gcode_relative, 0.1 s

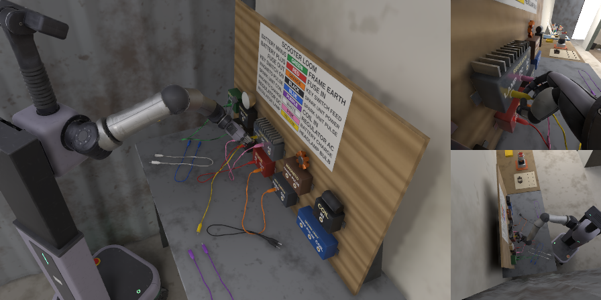R 539 -467 192, 56 -46 -68, -63 -77 1, 1, tips 12 29 90, 16 47 92, 5 38 52, -9 37 47. Base. Camera -434 -968 1062, 64 41 -65, 54 -84 0

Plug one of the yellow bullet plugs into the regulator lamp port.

G91 G1 X-0.2 Y0.1 Z-0.6 A0.0 B0.0 C0.0 S0.0
M100 (thumb) 0.7 -1.9 0.3
M100 (index) 0.4 1.8 0.4
M100 (middle) 0.0 -1.1 1.9
M100 (ring) 0.0 -1.0 0.8
